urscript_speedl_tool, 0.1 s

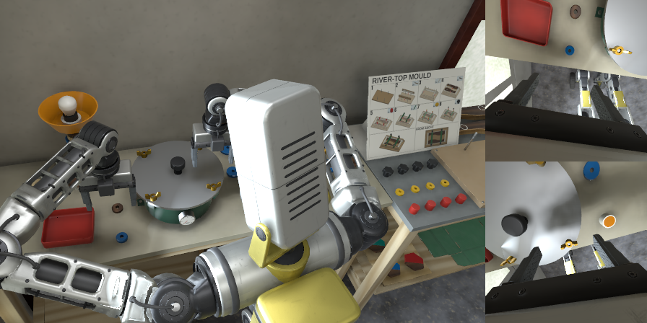R 3 791 779, 0 100 0, 97 0 23, 90. L -233 786 606, 0 100 0, 97 0 23, 90. Base. Camera 1769, 8 71 70, 99 -11 0

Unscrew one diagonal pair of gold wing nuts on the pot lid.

speedl(in_tool([0.191, -0.061, 0.049, 0.01, 0.03, 1.93]), a=5) # right
rq_move(101) # right
speedl(in_tool([0.133, 0.123, 0.058, 0.00, 0.00, 1.89]), a=5) # left
rq_move(101) # left
set_base([0.000, 0.000, 0.00])
